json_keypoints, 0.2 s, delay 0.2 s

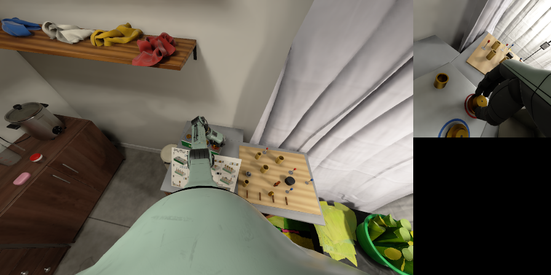R 692 -99 890, 1 -2 -100, -25 -97 1, 26, tips 13 33 148, 31 74 150, 9 84 150, -13 52 67. Base. Camera 102 30 1767, 60 -6 -80, -7 -100 2
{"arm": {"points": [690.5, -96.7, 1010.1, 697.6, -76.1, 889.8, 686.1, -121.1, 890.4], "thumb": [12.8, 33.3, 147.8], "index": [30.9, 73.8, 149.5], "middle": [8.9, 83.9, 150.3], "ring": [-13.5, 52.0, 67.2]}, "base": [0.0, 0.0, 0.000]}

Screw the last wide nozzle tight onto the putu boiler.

{"arm": {"points": [691.5, -96.6, 1007.4, 697.3, -74.4, 887.2, 686.0, -120.1, 887.5], "thumb": [12.3, 32.3, 147.9], "index": [31.7, 75.6, 150.4], "middle": [9.7, 84.1, 150.4], "ring": [-13.5, 52.1, 67.3]}}
